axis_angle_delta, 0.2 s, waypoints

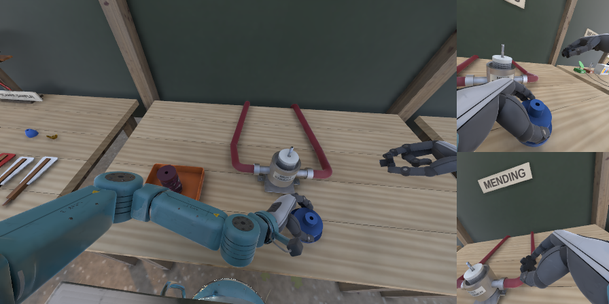R 445 -359 196, 18 80 -57, 98 -22 0, 17, tips 15 24 125, 15 67 126, 7 45 64. L 324 -180 72, -9 -80 -59, -99 12 -1, 65, tips 15 -10 124, 21 -89 125, 3 -89 125. Base. Camera 152 9 522, 65 7 -76, 11 -99 0

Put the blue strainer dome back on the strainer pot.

right position: 0.0 0.0 0.0; gripper: 0.2; thumb: 0.1 0.8 -0.1; index: 0.1 -0.9 -0.2; middle: 0.0 0.0 0.0
left position: 1.2 0.4 4.7; rotation: 0.17 -0.12 -0.98 0.1; gripper: 5.0; thumb: 0.1 -2.1 -0.3; index: -0.1 1.3 0.0; middle: 0.1 0.9 -0.1
base: 0.0 0.0 0.0
